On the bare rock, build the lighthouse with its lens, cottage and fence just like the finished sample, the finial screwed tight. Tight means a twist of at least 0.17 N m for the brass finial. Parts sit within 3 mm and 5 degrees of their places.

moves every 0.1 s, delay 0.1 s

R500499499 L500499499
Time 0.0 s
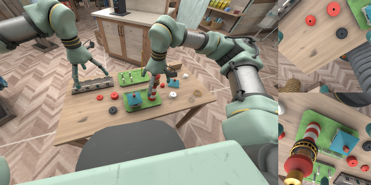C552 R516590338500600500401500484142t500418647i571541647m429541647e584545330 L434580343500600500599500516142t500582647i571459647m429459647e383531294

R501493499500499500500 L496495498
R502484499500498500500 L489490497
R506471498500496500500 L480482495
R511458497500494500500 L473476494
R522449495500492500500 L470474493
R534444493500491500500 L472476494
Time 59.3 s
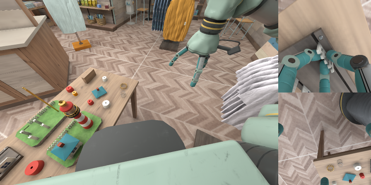C552 R553570328500600500408500462142t500418647i571541647m429541647e614533303 L295647201500600500408500538008t500512647i511494647m489494647e362572186

Lt500501499
Li495504499m499500499
Lt500494498i495504497m507504497
Lt500485493i486509490m517510490
Lt500478488i478514482m524514482
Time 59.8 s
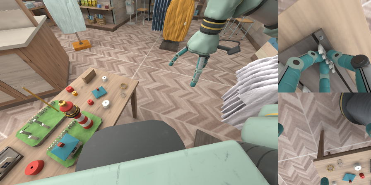C552 R553570328500600500408500462142t500418647i571541647m429541647e614533303 L295647201500600499407500538004t500513647i506496647m491495646e362572186

Lt500478487i476515480m524515480
L501498500
L501492499m523514481
L502485501
L505477509
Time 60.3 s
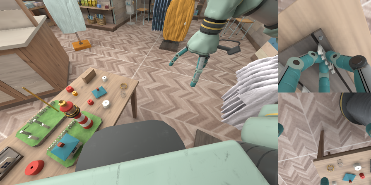C552 R553570328500600500408500462142t500418647i571541647m429541647e615533303 L295647201500600500407500538000t500510646i505496646m495496645e362572186

L509474519
L514474535501500500500e501492494
L519477549
L523482560
L525485566501500499500
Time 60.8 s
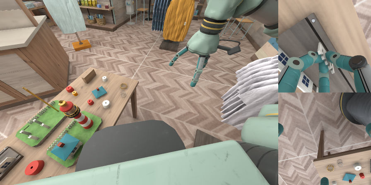C552 R553570328500600500408500462142t500418647i571541647m429541647e615533303 L298639210500600500407500538000t500510646i505496646m495496645e363568184

L527488569e492497516
L527490570502500499500e491500520
L527492570
L527493570502500499500
L527495571502500499500
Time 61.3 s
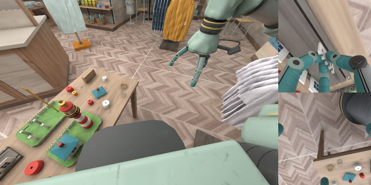C552 R553569328500600500408500462142t500418647i571541647m429541647e615533303 L308635235500600501407500538000t500510646i505496646m495496645e360567188

L528496571
L528498570
L527499570502500500500
L527501569
L526503567502500499500
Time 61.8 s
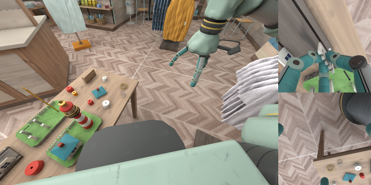C552 R553570328500600500408500462142t500418647i571541647m429541647e615533303 L318634262501600503407500538000t500510646i505496646m495496645e355563203

L524506561502500499500
L521508553
L516511541
L512512528
L508509516
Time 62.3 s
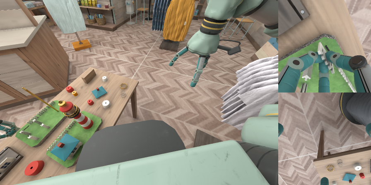C552 R553570328500600500408500462142t500418647i571541647m429541647e615533302 L326637285502600504407500538000t500510646i505496646m495495645e353557221

L504505507501500500500
hold
L501499500501500500500
hold
hold
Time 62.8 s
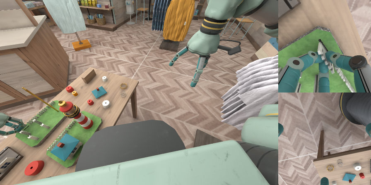C552 R553569328500600500408500462142t500418647i571541647m429541647e615533302 L328640289502600505407500538000t500510646i505496646m495495645e353557225

hold
hold
hold
L502498499
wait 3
L501501499500499502500
L501504498500498504500
L501506498500497504500
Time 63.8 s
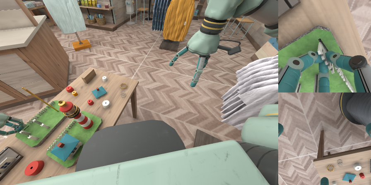C552 R553570328500600500408500462142t500418647i571541647m429541647e615533302 L328640289502600506407499537000t500510646i505496646m495495645e353557225

L501506498500498503500
hold
L501502498
L501501498499500501500
L501501499498500501500
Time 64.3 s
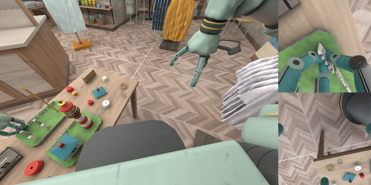C552 R553570328500600500408500462142t500418647i571541647m429541647e615533302 L328642289498600505407497536000t500510646i505496646m495495645e353557224

L501501500497500502500
L501501501496500502500
L501501500496500502500
L501500500
hold
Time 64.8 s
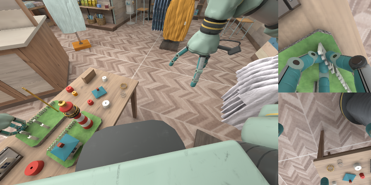C552 R553570328500600500408500462142t500418647i571541647m429541647e614533302 L328643289496600501407496536000t500510646i505496646m495495645e353557227

hold
hold
L501500499
L501502500499500500500
L501504500
L501504500
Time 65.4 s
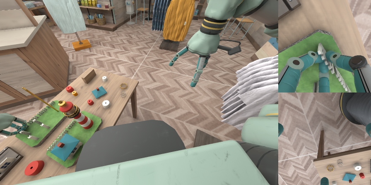C552 R553569328500600500408500462142t500418647i571541647m429541647e615533302 L328644289496600500407496536000t500510646i505496646m495495645e353557228

hold
hold
hold
Lt500482489i479513483m520513484
Lt500486492i484510488m516511489
Lt500489494i487509491m512509492
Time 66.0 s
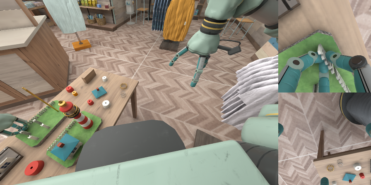C552 R553570328500600500408500462142t500418647i571541647m429541647e614533302 L328645289496600499407496536000t500510646i505496646m495495645e353557229

Lt500490496i490507493m510507494
Lt500492496i491506494m508506495
Lt500493497i493505495m507505496
Lm506505496
Lt500494497i494505496m505505497
Lt500495498i496503497m504503498
Lt500498499i498501499m501501499
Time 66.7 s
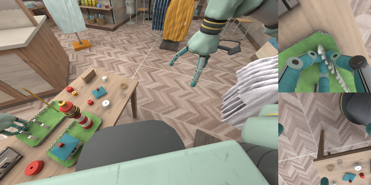C552 R553570328500600500408500462142t500418647i571541647m429541647e614533302 L328645290496600499407496536001t500511647i506495646m494495646e353557229

Lt500501500i501500500m499500500
Lt500502500i502499500m498499500
L501499499t500503500i503499500m497499500
Lt500504500i503498500m496498500
Lt500507499i507497500m493497500
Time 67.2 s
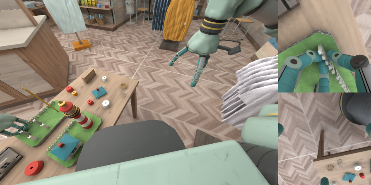C552 R553570328500600500408500462142t500418647i571541647m429541647e615533302 L328645289496600499407497536006t500513647i508494646m492494646e353557229

hold
Lt500502500m495499501
hold
L501497499
L501491499t500499500
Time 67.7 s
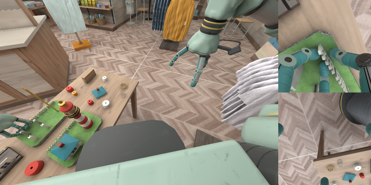C552 R553569328500600500408500462142t500418647i571541647m429541647e615533302 L328645289496600499407497536019t500519647i515491646m486491646e353557229

L501482499m498500500
L501471499m499500500
L502463495500501500500
L503461482500505499500
L504462466500510499500
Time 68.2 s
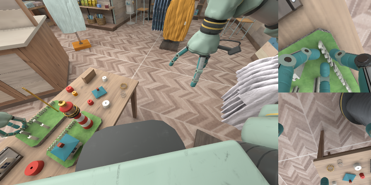C553 R555565330500600500408500460142t500418647i571541647m429541647e617529306 L331635288496600499406496534020t500518647i515491646m484491647e357552225

L506468451500514498500
L507474444500517498500
L507481444500518498500
L506486450499518498500
L505490459499516498500
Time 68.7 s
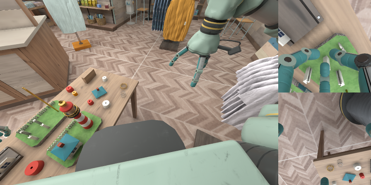C552 R553569328500600500408500462142t500418647i571541647m429541647e615533302 L330627273498600501414498551020t500518647i515491646m484491647e354561207

L504492469499514498500
L503495480
hold
L501498495500503500500
L501498498
